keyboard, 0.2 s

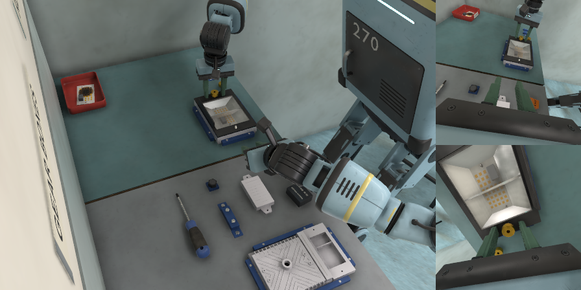R 8 825 1021, 0 100 0, -97 0 -24, 44. L 104 740 696, -34 57 75, 92 1 40, 30. Base. Camera 873, 2 72 69, 100 -2 0

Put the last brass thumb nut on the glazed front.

R> q2
